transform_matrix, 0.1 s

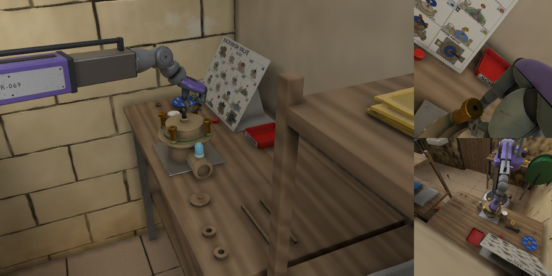R 802 18 146, 0 0 -100, 95 -30 0, 0, tips 14 33 121, 16 60 122, 7 32 71, -8 28 65, -17 31 57. Base. Camera 182 -1005 694, 47 73 -49, 83 -56 -4
matrix: 0.297 0.955 -0.003 0.802 0.955 -0.297 -0.001 0.018 -0.002 -0.002 -1.000 0.146; gripper: 0.000; thumb: 0.014 0.033 0.121; index: 0.016 0.060 0.122; middle: 0.007 0.032 0.071; ring: -0.008 0.028 0.065; little: -0.017 0.031 0.057
base: 0.000 0.000 0.000

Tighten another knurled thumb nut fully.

matrix: 0.295 0.956 -0.004 0.803 0.956 -0.295 0.001 0.022 -0.001 -0.004 -1.000 0.146; thumb: 0.019 0.052 0.112; index: 0.020 0.041 0.114; middle: 0.007 0.032 0.070; ring: -0.008 0.029 0.063; little: -0.016 0.031 0.058
